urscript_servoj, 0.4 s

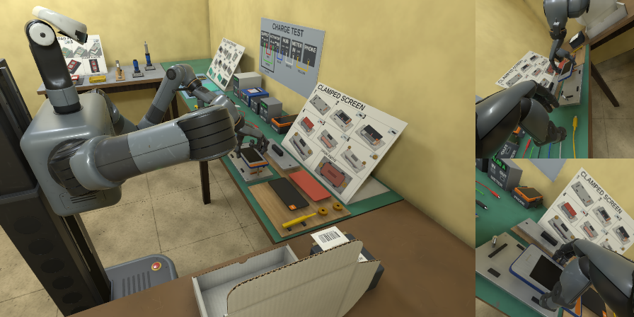R joints 104 53 -99 119 61 -66 96, 569 -7 882, 1 -2 -100, 100 1 1, 72, tips 17 3 123, 28 91 125, 6 92 124, -14 42 56. L joints 18 30 17 129 70 -102 -21, 502 251 920, 18 -13 -97, -57 80 -21, 40, tips 17 -18 123, 26 -75 125, 6 -75 124, -13 -41 67. Torso joints 503. Base. Camera 228 -766 1398, 30 78 -55, 93 -36 0
servoj([1.8184, 0.9228, -1.7339, 2.0708, 1.0729, -1.1606, 1.6839]) # right
rq_move(64) # right
set_thumb([0.017, 0.003, 0.123]) # right
set_index([0.028, 0.091, 0.125]) # right
set_middle([0.006, 0.092, 0.124]) # right
set_ring([-0.014, 0.042, 0.056]) # right
servoj([0.3093, 0.5322, 0.2974, 2.2573, 1.2189, -1.7726, -0.3695]) # left
rq_move(148) # left
set_thumb([0.017, -0.018, 0.123]) # left
set_index([0.026, -0.075, 0.125]) # left
set_middle([0.006, -0.075, 0.124]) # left
set_ring([-0.013, -0.041, 0.067]) # left
set_torso([0.503])
set_base([0.000, 0.000, 0.0000])

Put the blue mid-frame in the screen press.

servoj([1.8000, 0.7523, -1.7373, 1.9365, 1.0617, -1.1625, 1.7286]) # right
rq_move(104) # right
set_thumb([0.017, 0.012, 0.123]) # right
set_index([0.027, 0.086, 0.125]) # right
set_middle([0.006, 0.087, 0.124]) # right
set_ring([-0.013, 0.042, 0.056]) # right
servoj([0.3119, 0.5325, 0.2970, 2.2568, 1.2199, -1.7736, -0.3672]) # left
set_index([0.026, -0.075, 0.124]) # left
